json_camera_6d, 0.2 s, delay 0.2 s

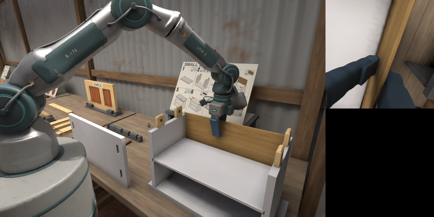R 225 106 765, 1 93 36, 65 -28 71, 3. Base. Camera 1361, -5 -94 -33
{"arm": {"position": [0.225, 0.106, 0.765], "rotation": [-0.763, -0.221, 0.607, 0.646, -0.282, 0.709], "gripper": 0.003}, "base": [0.000, 0.000, 0.000]}

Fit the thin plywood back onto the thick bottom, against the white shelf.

{"arm": {"position": [0.226, 0.117, 0.769], "rotation": [-0.763, -0.219, 0.608, 0.646, -0.283, 0.709], "gripper": 0.000}, "base": [0.000, 0.000, 0.000]}
